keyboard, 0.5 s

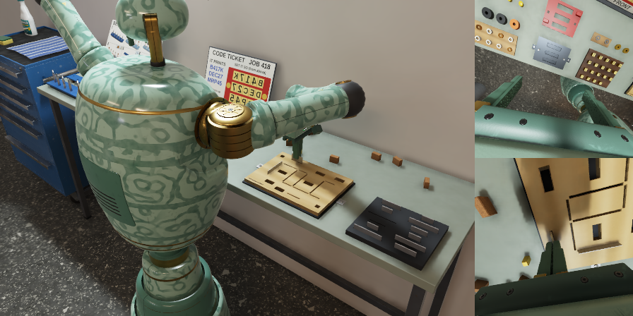R 178 766 1211, 0 100 0, -66 0 -75, 1. L -356 458 1497, 0 100 0, 83 0 -56, 110. Base. Camera 1692, -2 54 84, 100 3 0

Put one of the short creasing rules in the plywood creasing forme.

R> f12 x1
